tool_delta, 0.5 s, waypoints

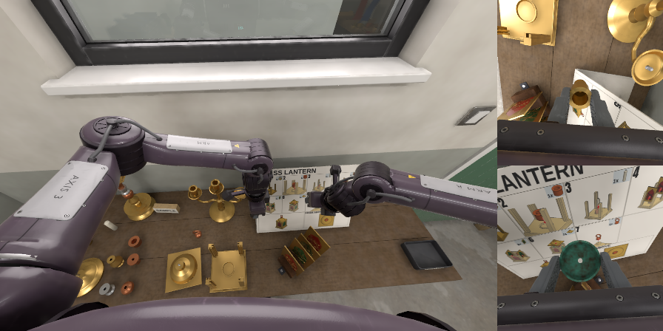R 243 570 312, 3 89 46, 100 0 -6, 57. L 20 604 290, 0 100 0, -14 0 99, 28. Base. Camera 1605, 0 77 64, 100 0 0

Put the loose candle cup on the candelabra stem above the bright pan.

R500500500500500500487 L528573463499500465472
